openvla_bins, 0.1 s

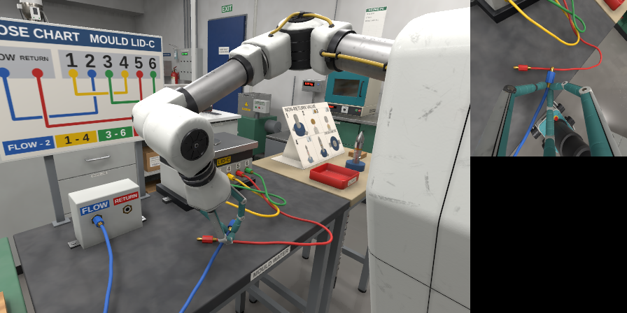R -12 165 591, 23 67 70, 87 19 -46, 6, tips 0 -11 201, 6 6 199, -5 7 200. Base. Camera 429, 4 -95 -32

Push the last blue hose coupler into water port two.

127 122 144 128 109 121 0 128 128 128 128 128 128 128 128 128 128 128 128
